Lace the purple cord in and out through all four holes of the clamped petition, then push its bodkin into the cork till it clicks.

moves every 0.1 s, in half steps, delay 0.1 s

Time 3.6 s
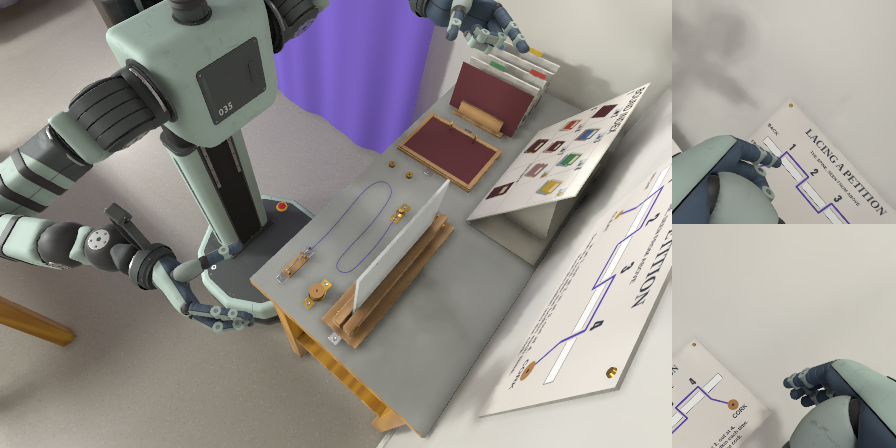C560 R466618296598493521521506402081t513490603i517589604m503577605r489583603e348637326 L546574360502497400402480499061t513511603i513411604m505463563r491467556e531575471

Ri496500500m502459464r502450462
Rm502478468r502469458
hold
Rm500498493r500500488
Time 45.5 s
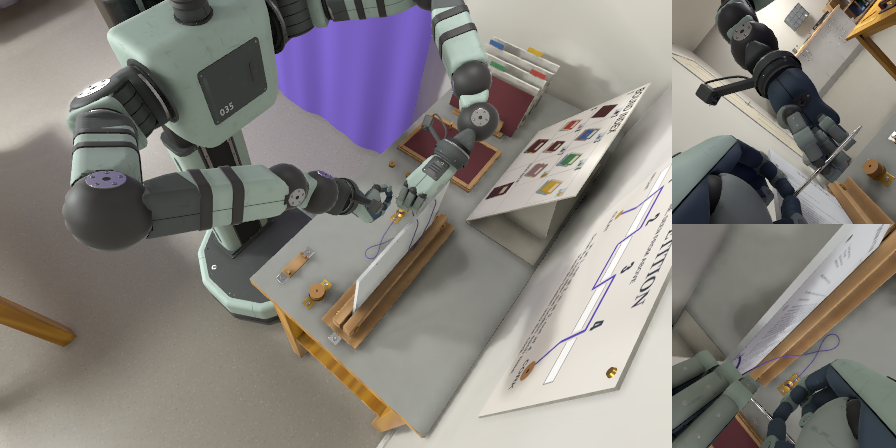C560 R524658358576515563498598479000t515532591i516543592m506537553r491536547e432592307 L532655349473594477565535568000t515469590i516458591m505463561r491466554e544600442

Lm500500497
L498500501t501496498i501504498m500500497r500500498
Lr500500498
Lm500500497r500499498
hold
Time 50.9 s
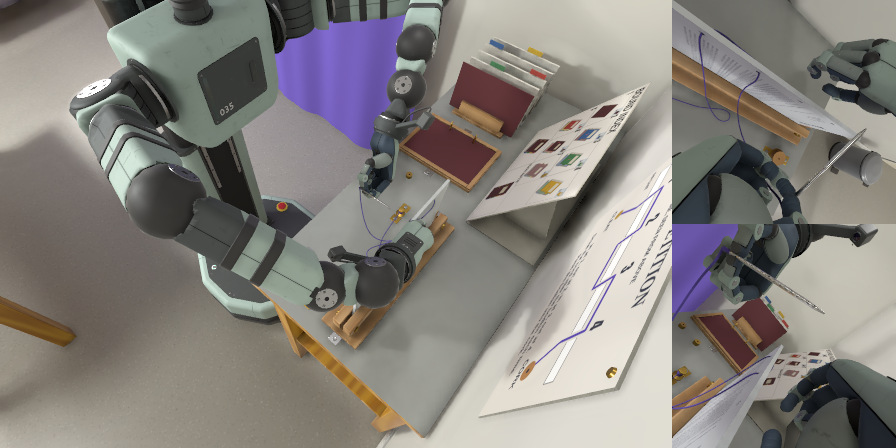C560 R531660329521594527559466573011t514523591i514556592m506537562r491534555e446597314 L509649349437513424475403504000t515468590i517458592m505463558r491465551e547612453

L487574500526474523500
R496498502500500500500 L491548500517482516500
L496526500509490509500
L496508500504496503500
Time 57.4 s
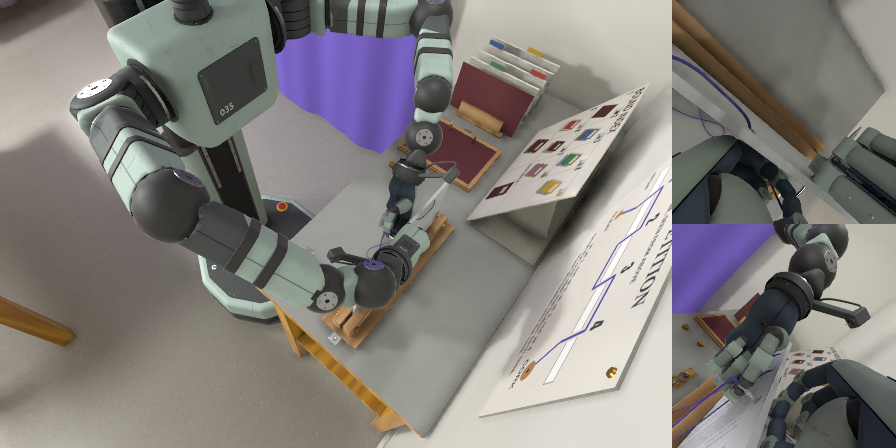C560 R530664331518594529562466571000t515532590i517542591m506537557r491535550e446599313 L523662336446514417482402495000t515469591i516458592m506463558r491465552e546617442

Rm500500501r500500501 Lt500501500i500498500
Rt500505498i500495497 Lt500502500
Lt500505500i499495500
R496498502t501506497i501494496m500500499r500500499 Lt500509500i498489500m500500502r500501502
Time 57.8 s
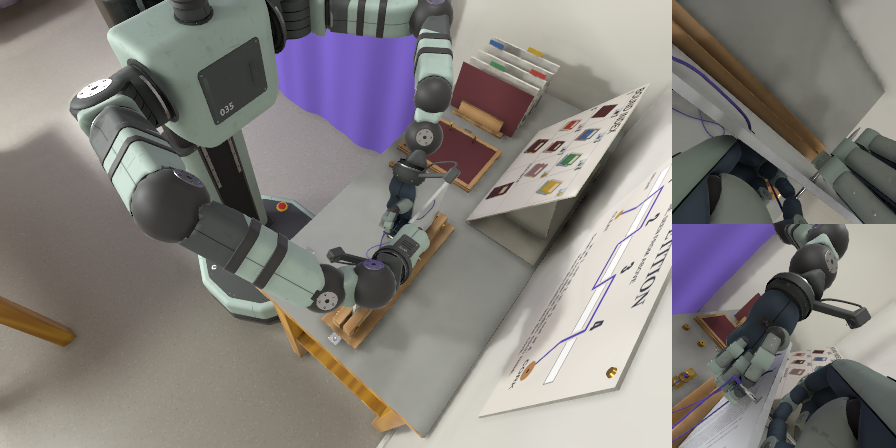C560 R530664331518594529562466571000t514532590i516542591m506537558r491535551e446599313 L523662336446514417482402495000t515472590i516455592m506463558r491465552e546617442

Lt499509501i498489500m500500503r500501503
Rt501508496i501492495m500500498 Lt500505500m500500502
Lt500501500m500500503r500500502
Rt501509496i501491495r500501499 Lt500498500
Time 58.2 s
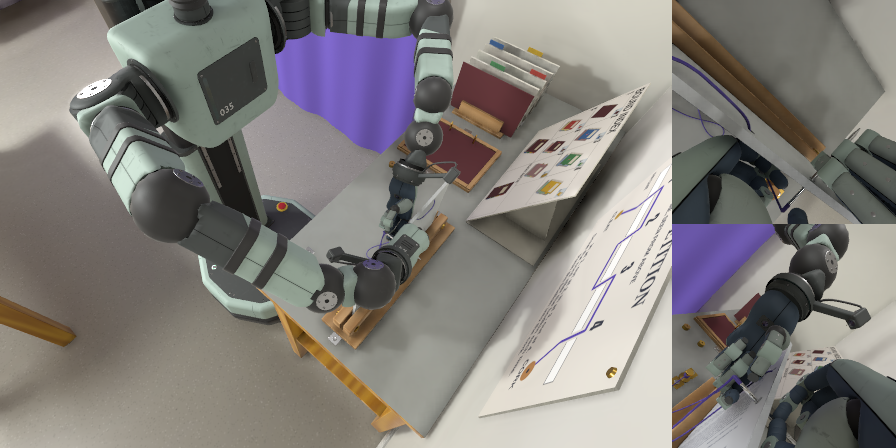C560 R530664331518594529562466571000t515532590i518542592m506537556r491535550e446599314 L523662336446514417482402495013t514479591i514445592m506463561r491466555e546617442

Rt501509495i501490493m500500499
L499498503
R501498497t502510494i502490492m500500499r500500499 L502492508499500498500
R511498490 L508482516498500496500
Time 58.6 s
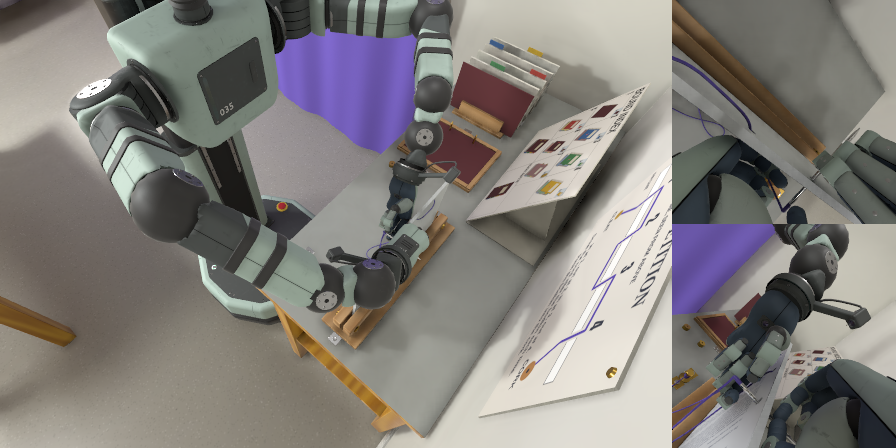C560 R531664331518594529562466571000t514532590i516542592m506537555r491536549e446599314 L523661337446514417481402495011t514477591i514444592m506463562r491466555e546617443

R521496480t502512493i503489491m500501498r500500498 L512462514494500492500
R531490473499500498500 L510434506485498485500
R529476473495500491500 L507422496484498482500
R517454484489498483500 L511430492484498482500
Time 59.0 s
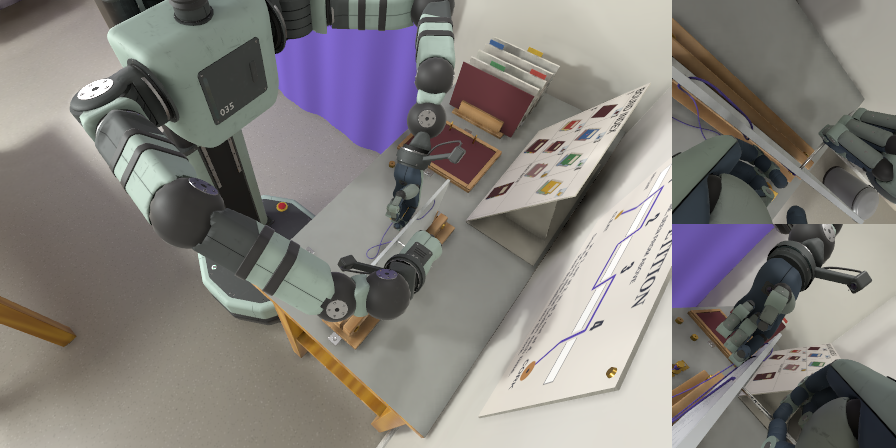C560 R537662325520594528561466571000t514532590i516542592m506538553r491536547e450605315 L526650338449512415472404503011t514477591i514444592m506463562r491466555e546612447

R506432495482498475500 L517448484484500482500
R500424500479496473500 L525474478484500483500
R499428503479496473500 L525492471487498489500
R501438502483496477500 L520502469491498491500
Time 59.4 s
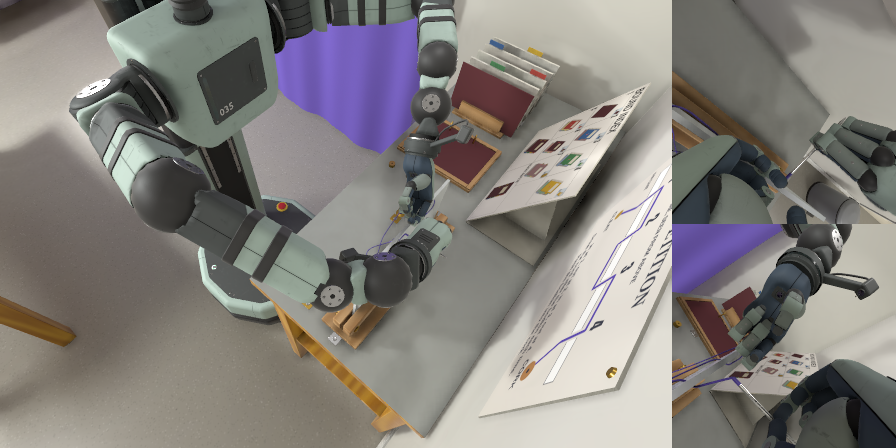C560 R539647324537592516553466578000t514532590i516542592m506538553r491536547e446592316 L531643333450508414461409513011t514477591i514444592m506463562r491466555e546610446

R499458503489498483500 L510502472494500492500
R498480501 L497502477e499510476
L492500484
L494500492
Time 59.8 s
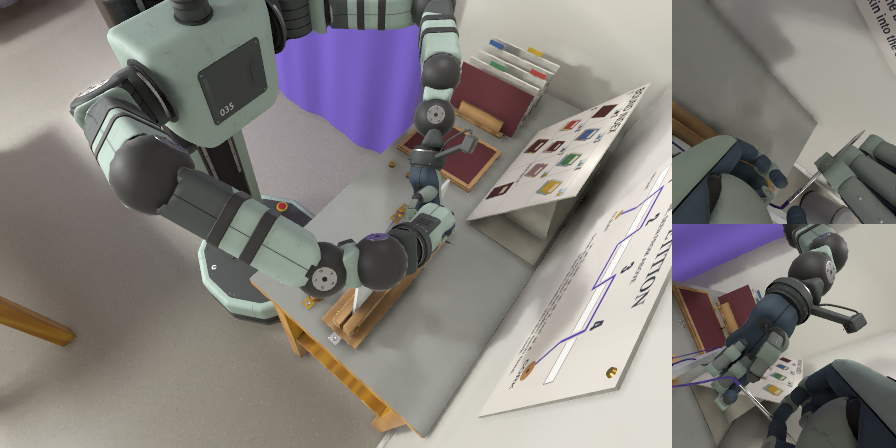C560 R539641324543589511549466580000t514532590i516542592m506538553r491536547e444588317 L531643328450508413458411516011t514477591i514444592m506463562r491466555e546611442

R496498502
hold
hold
hold
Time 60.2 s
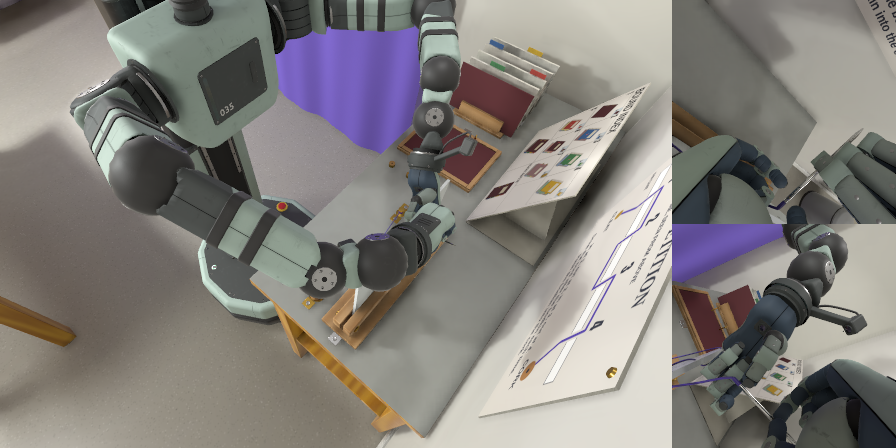C560 R539641324543590512549466580000t514532590i516542592m506538553r491536547e444588317 L531643328451508413458411516011t514477591i514444592m506463562r491466555e546611442

hold
hold
hold
hold
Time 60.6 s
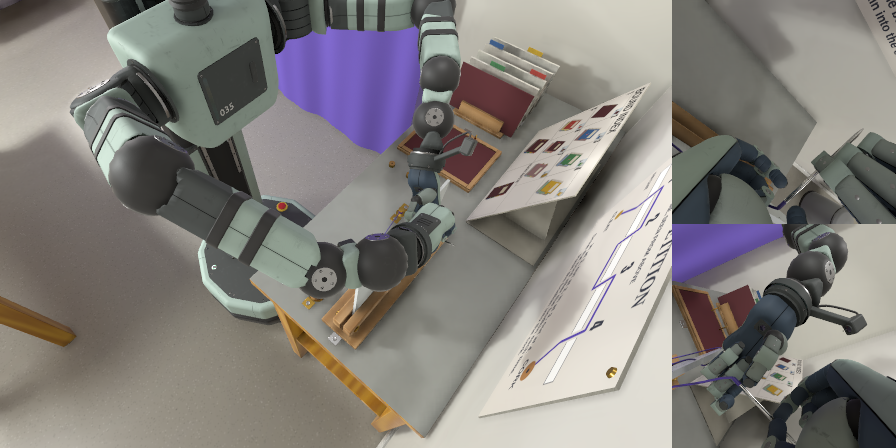C560 R539641324543590512549466580000t514532590i516542592m506538553r491536547e444588317 L531643328451508413458410516011t514477591i514444592m506463562r491466555e546611442

L498496505502504499500t500498500i500503500
L499496507504506498500t501495500i501505500
Li501505500
L497498504502502499500t500497500i501506500
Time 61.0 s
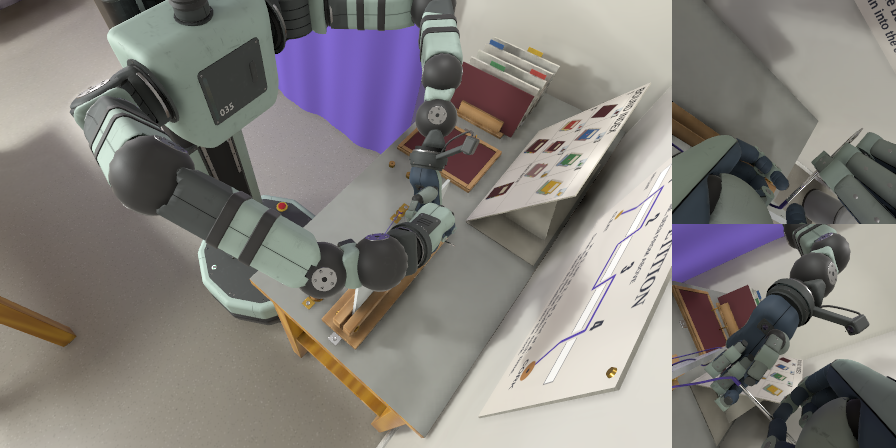C560 R539641324543590512549466580000t514532590i516542592m506538553r491536547e444588317 L532643329448509415458411516006t515474591i515448592m506463562r491466555e546610442

Lt500498500i501505500
L498498501i501505500
Lt500498499i501505499
Lt500496499i500505499
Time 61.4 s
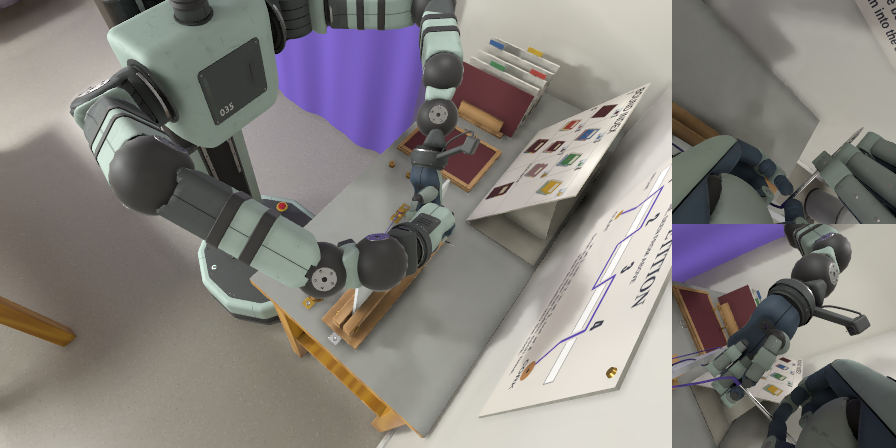C560 R539641324543590512549466580000t514532590i516542592m506538553r491536547e444588317 L532643329448510415458411515000t515471591i516455592m506463562r491466555e546610442

Lt500496500
Lt500496500
Lt500500499
Lt500498498i501503498m500500499r500500499
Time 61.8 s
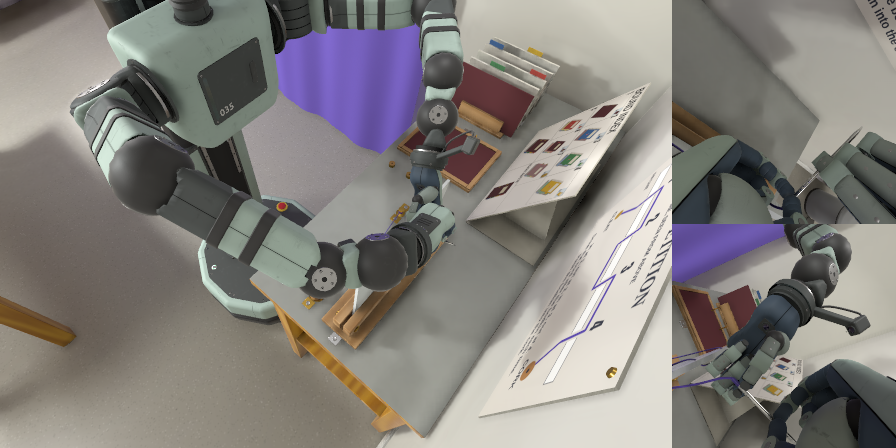C560 R539641324543590512549466580000t514532590i516542592m506538553r491536547e444588317 L532643329448510415458411515000t515469591i516457592m506463562r491466555e546610442

Li501504497m500500497r500500497
Lt500496499i501504498
Rt501509495i502491493 Lt500496498i500505497m500500497r500500498
Rt501503499i501497498 Lt501495498i501505497m500500497r500500498
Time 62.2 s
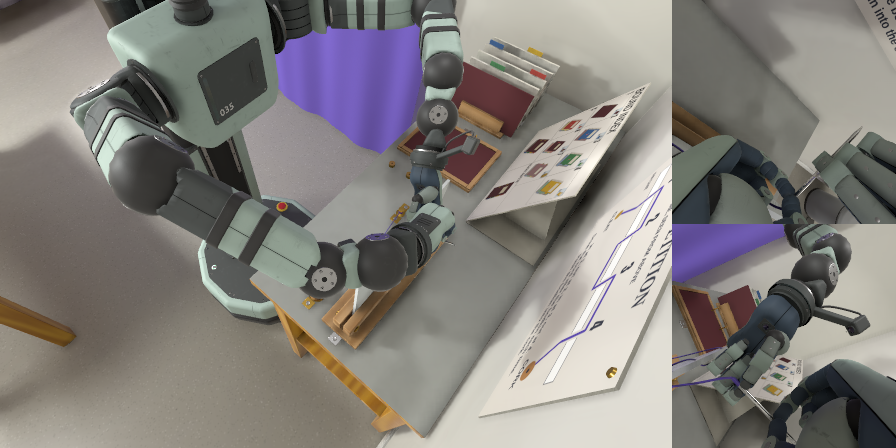C560 R539641324543590512549466580000t514532590i516542592m506538553r491536547e444588317 L532643329448510415458411515000t515468590i516457592m506463559r491466552e546610442

Rt500499500i500501500 Li502506496
Lt501494497i502507496r500499498
Rt500498500 Lt500493497i499508495m500500499
Ri500501500
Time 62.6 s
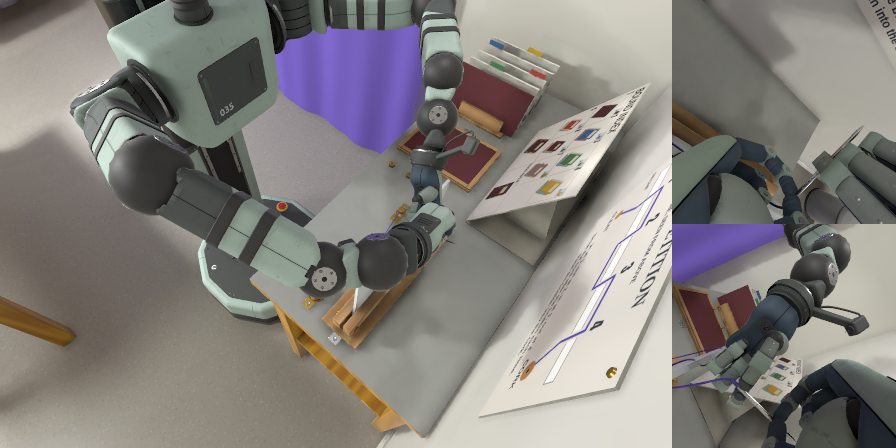C560 R539641324543590512549466580000t514531590i516543592m506538553r491536547e444588317 L532643329448510415458410515000t515468590i516458592m506463557r491465550e546610442

Rt500496500i499503500 Lt502492496m500500499
Rt500493500i499509500m500499503r500499502 Lt501491495i501509494r500500499
Rt500491500i498514499m500500505r500499504
Rt500494500i499510500r500498505 Lt501490495i501510493m500500499
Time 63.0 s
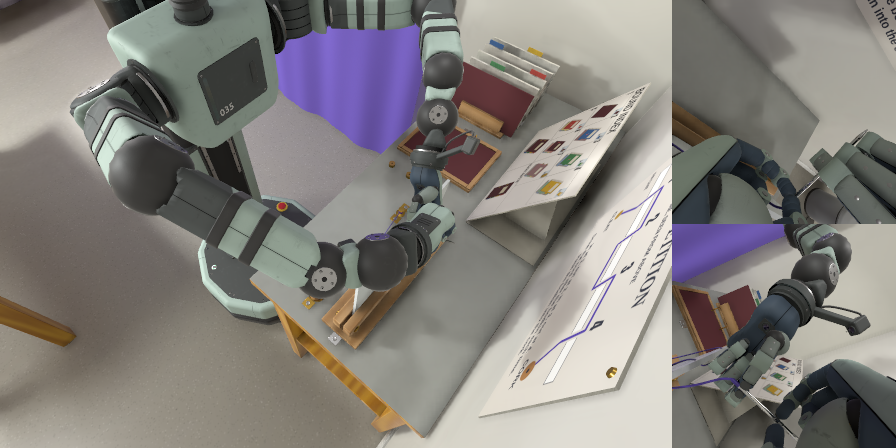C560 R539641324543590512549466580008t514524590i515552591m506537556r491535549e444588317 L532643329448510415458411515000t515468590i517458592m506463556r491465549e546610442

Rt500498500i500504500m499500505r500499505
Rt500501500r500500504 Lt502489494i502511492m500500498r500499499
Ri500499500m500499503
Rm500499502 Lt502488493i502512491r500499498
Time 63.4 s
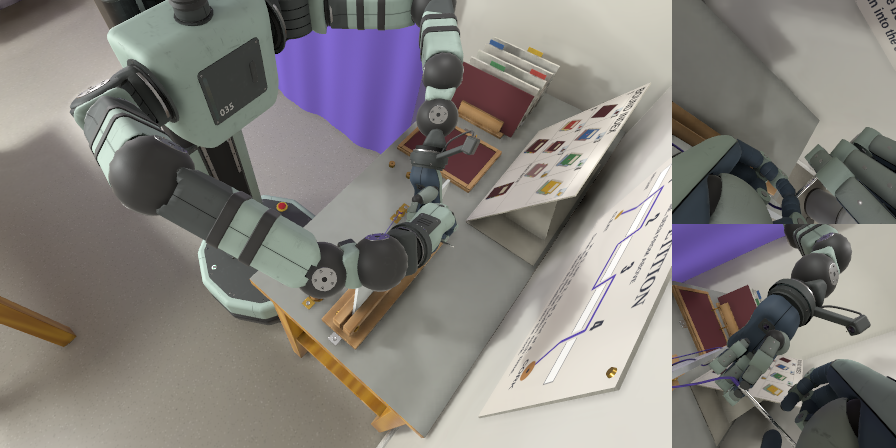C560 R539641324543590512549466580011t514523590i515556591m505537561r491534555e444588317 L532643329448510415458411515000t514468590i516458592m506463554r491464548e546610442

R496496500r500500501
R493490499m500500501
R487484498500502500500
R480484492506506503500 Lm500499499
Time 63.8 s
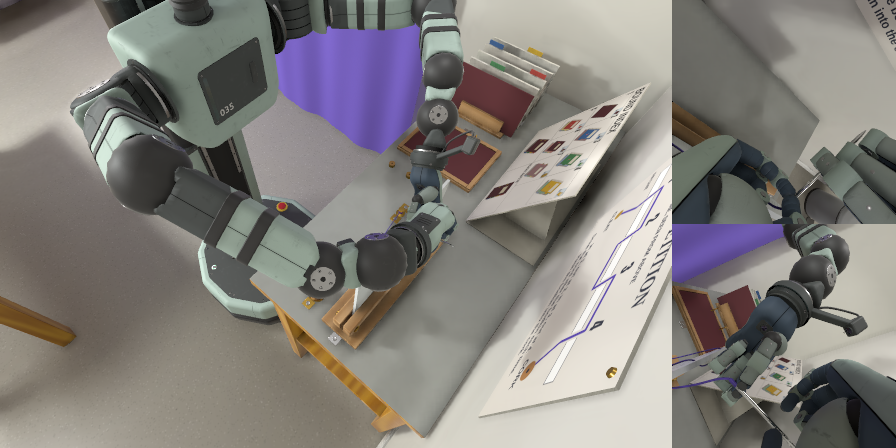C560 R538640323543590511550466580010t514523590i515556591m505536562r491534555e443586317 L532643329448510415458411515000t515468590i516458592m506463554r491464547e546610442

R473486487515512508500e474502480
R464492478526520516500 L497492499499502498500
R454500472535528520500 L500482496495506494500
R451508471540534524500 L502460490489512483500
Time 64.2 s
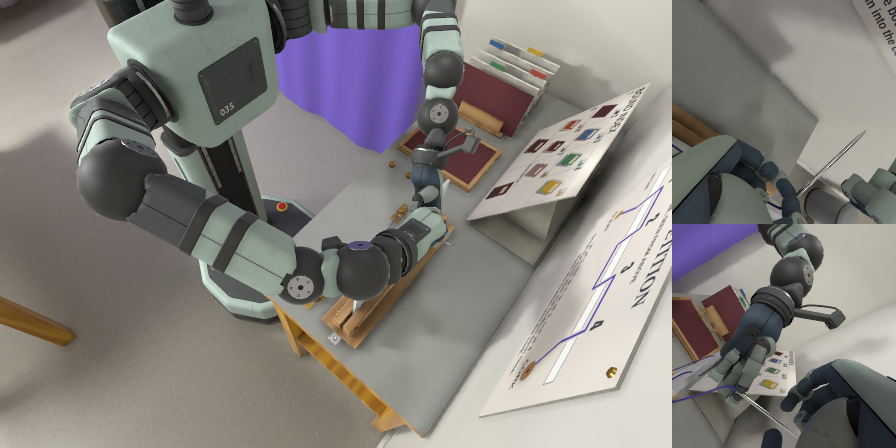C560 R531638319536591522564459565010t514523590i515556591m505536562r491534556e435586312 L532641328447509416457412518000t515468590i516458592m506462553r491464547e546610442

R453510475541536526500 L507438487482518475500
R458512484542536528500 L509414482476524467500
R465512494543536530500 L511400478472530460500
R472510503542536532500 L513392477470530455500
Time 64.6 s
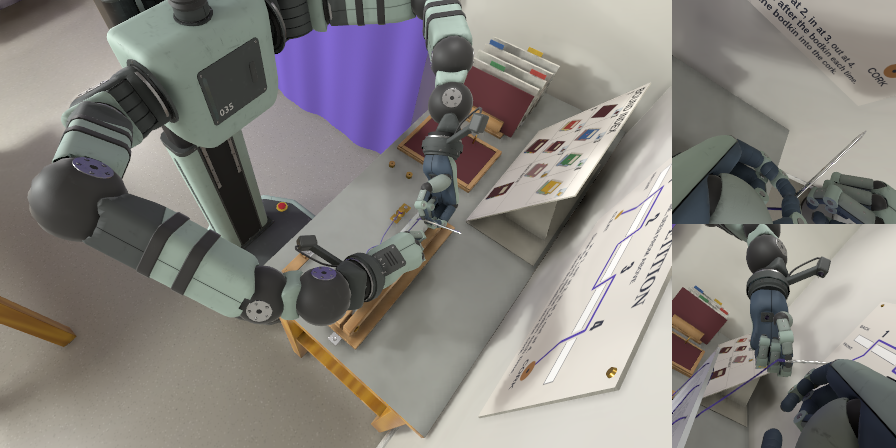C560 R522641316526587542586459531010t514523590i515556591m505536562r491534556e425587307 L533624325435510425443428540000t514468590i516458592m506462553r491464547e545603441

R478510509540536533500 L513390477467530454500
R480510513540536533500 L511388478467530454500e488470473
R481508515539536531500 L509390479467528454500
R479508516539538531500 L508396480467528454500
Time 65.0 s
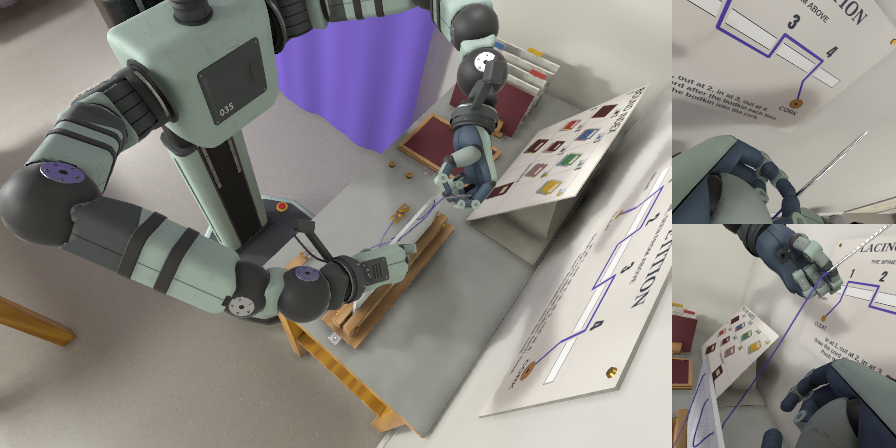C560 R518643319520577561597478495010t514523590i515556591m505536562r491534556e419586305 L536601320424517437436463567000t514468590i516458592m506462553r491464547e542595437

R479510516540538533500 L508410480468526451500
R479510516540536533500 L504442482469526451500
R479510516539536531500 L501480484474528450500
R477512517539538531500 L497522486480530449500
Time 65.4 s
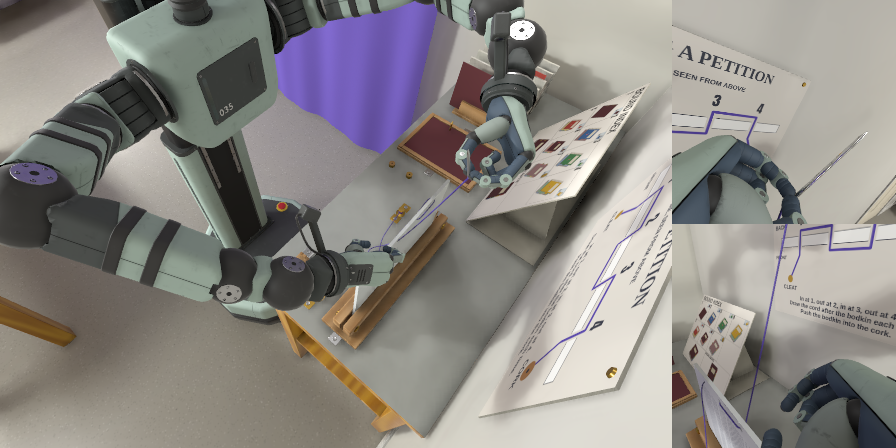C560 R513645323522562576594507466010t514523590i515556591m505536562r491534556e414585305 L537589316422533447445502583000t514468590i516458592m506462553r491464547e538590430

R477510517539540531500 L495554487482530448500
R478510518539538531500 L493572488484530448500
R476510519539538531500 L492578489483530446500
R476510519539540531500 L490578489483530446500
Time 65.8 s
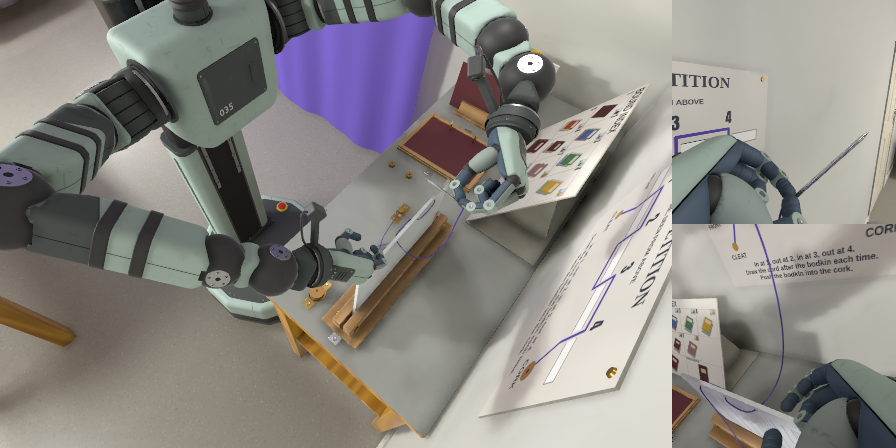C560 R509647326533544583575540448010t514523590i515556591m505536562r491534556e408585304 L536604313429557459471530591000t514468590i516458592m506462553r491464547e537594423

R476512519538540530500 L491578491484530448500
R476516519538540530500e486510494 L488578490485530447500
R477518517539540531500 L488578490485530447500
R482524514539538531500 L490578489484530448500
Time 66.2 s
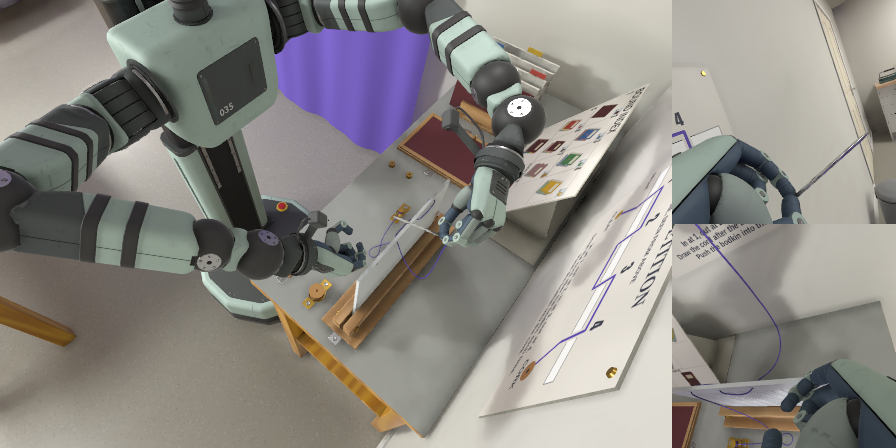C560 R505650330550530581547570446010t514523590i515556591m505536562r491534556e404586303 L535621310448577464507546589000t514468590i516458592m506462553r491464547e535597416

R489532508541538530500 L491580491484532448500
R501538502543538530500 L491578491484532448500
R510542493540538529500 L491578491484532448500
R518540486535534524500 L491574491485532449500
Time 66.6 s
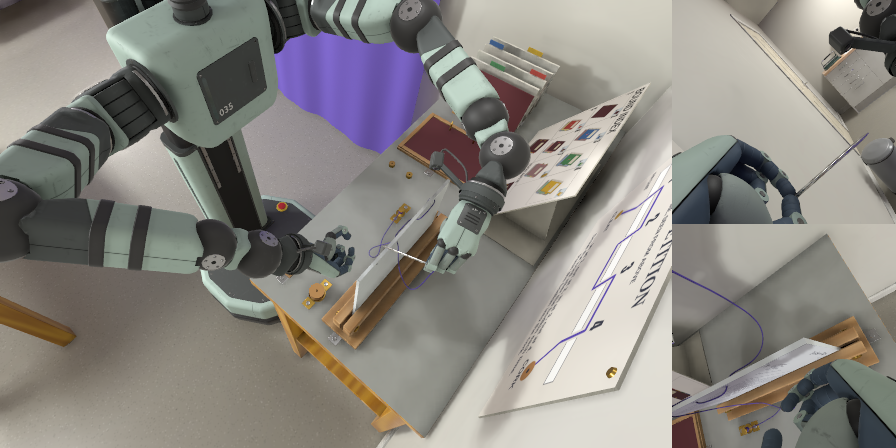C560 R505657329567519572515591462010t514523590i515556591m505536562r491534556e407590302 L534639307472589463545546577000t514468590i516458592m506462553r491464547e532602409

R519534485531528520500 L490570494487528455500
R517524489524520515500 L492554497490522464500
R511514494514512509500 L496536500491516475500
R505506497 L496520502495510487500
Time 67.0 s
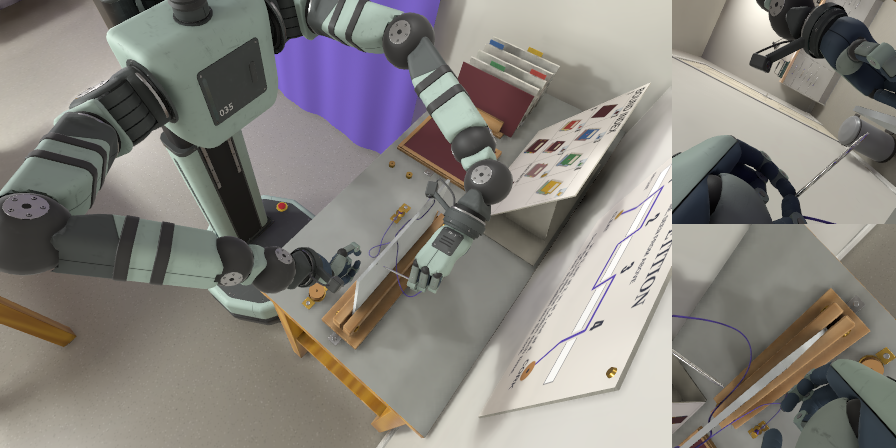C560 R509663326576515564499598478010t514523590i515556591m505536562r491534556e411594301 L533652305490591459569536563000t514468590i516458592m506462553r491464547e529605404

R501500502501502502500
R499498503 L497500504499500498500
hold
hold
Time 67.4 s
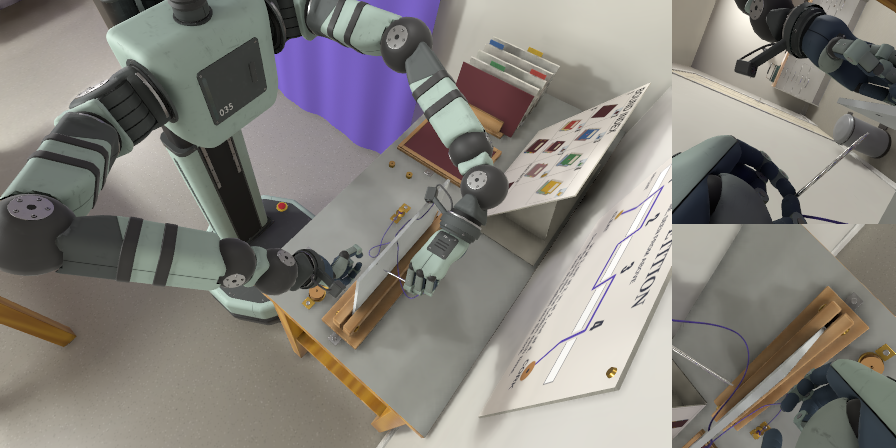C560 R509663326576515563498598479010t514523590i515556591m505536562r491534556e412594301 L533653305492591459571534562000t514468590i516458592m506462553r491464547e528606404

L500498504
Lt503488493i502513490
hold
R500498504
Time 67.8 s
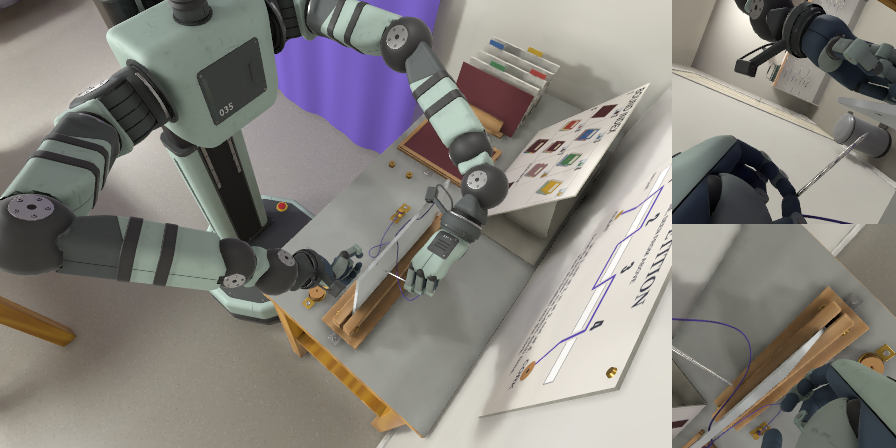C560 R509663326576515563498598479010t514523590i515556591m505536562r491534556e412594301 L533653305492591459571534562000t515468590i517458592m506462553r491464547e528606404

hold
hold
hold
hold
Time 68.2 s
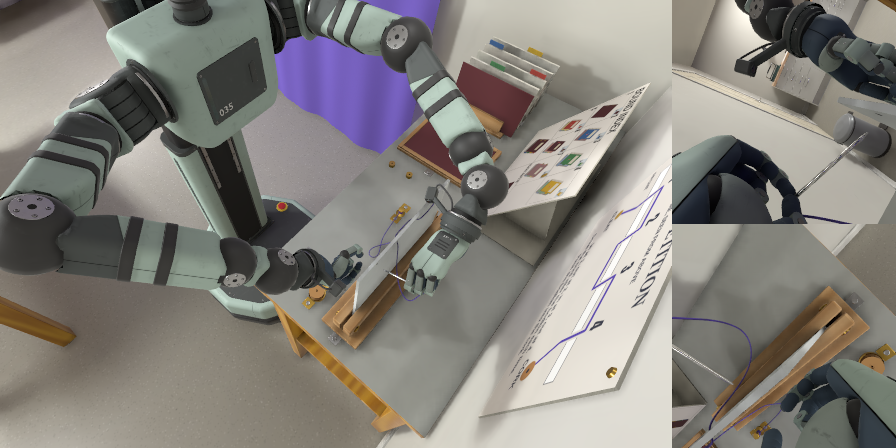C560 R509663326576515563498598479010t514523590i515556591m505536562r491534556e412594301 L533653305492591459571534562000t515468590i517458592m506462553r491464547e528606404

hold
hold
L497500506505500504500
L494504510508500507500
L490508512509500509500
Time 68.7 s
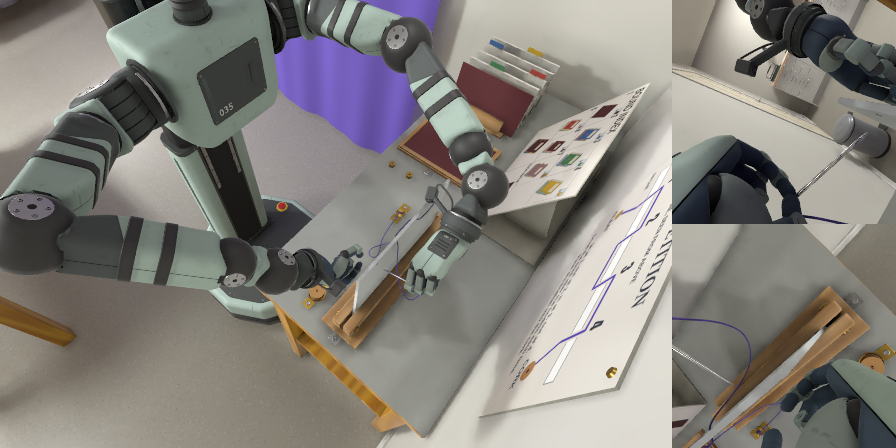C560 R509663326576515563498598479010t514523590i515556591m505536562r491534556e412594301 L533653306490591461570534563000t515468590i517458592m506462553r491464547e528607403

L488508511510500511500
L489508513510500511500
L490510512509500509500
L490510512509500509500
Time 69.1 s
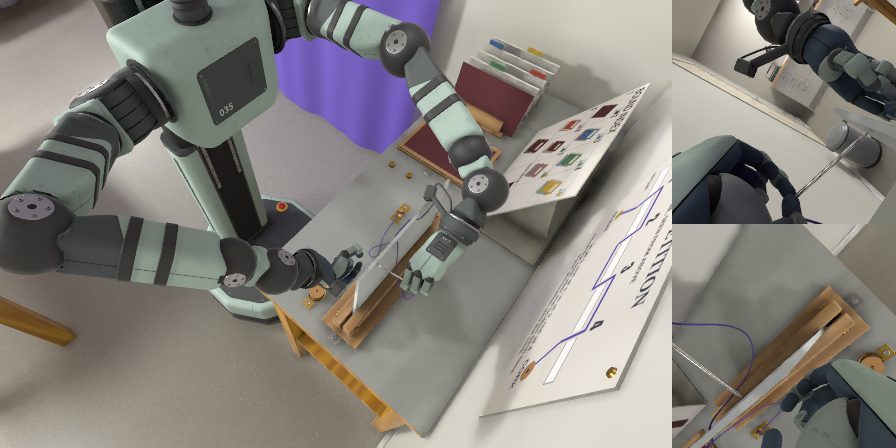C560 R509663326576515563498598479010t514523590i515556591m505536562r491534556e412594301 L531655308483593468568535565000t515468590i517458592m506462553r491464547e528609403

L486510512509500509500
R502500504 L479514520510500511500
R507500505 L472516528511500512500
R515500508 L468512533507500510500
